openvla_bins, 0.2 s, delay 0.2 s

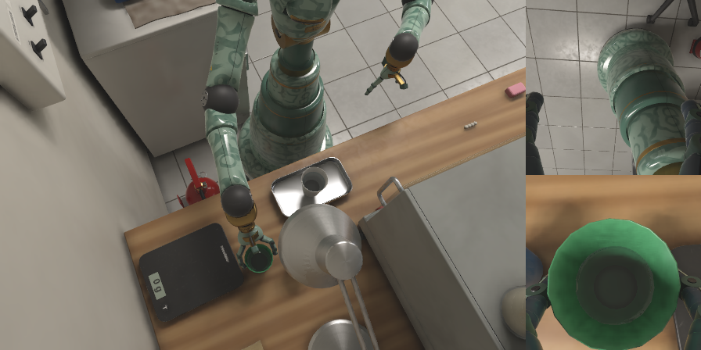R -9 194 863, 26 81 52, -92 37 -13, 67, tips 0 -40 97, 0 38 97. L 345 -255 1069, 1 33 94, -92 38 -13, 83, tips 0 50 96, 0 -49 97. Camera 941, -1 -34 -94

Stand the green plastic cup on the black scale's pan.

128 128 128 128 128 128 125 128 133 128 128 125 128 128 128 128 128 128 128 255 128 128 128 128 128 128
